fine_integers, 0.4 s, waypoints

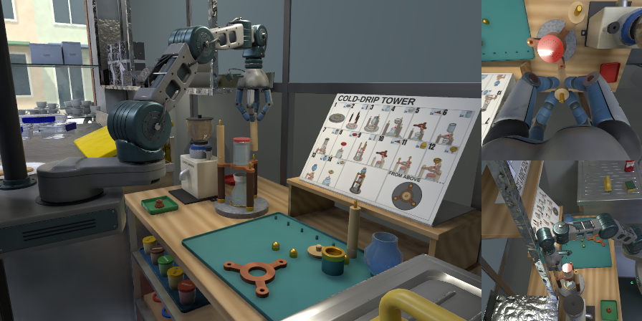R 647 119 1077, 0 0 -100, 68 73 0, 20, tips 0 -19 157, 20 0 157, 0 20 157, -20 0 157. Base. Camera 19 -871 1192, 49 84 -23, 86 -50 0
64749,11869,107668,11533,29204,9,2015,0,-1927,15708,1970,0,15684,0,1988,15697,-1995,0,15673,0,0,0

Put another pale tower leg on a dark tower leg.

64668,11856,106258,11527,29200,17,565,0,-1364,15461,1359,0,15443,0,1011,15222,-1192,0,15329,3,1,-2
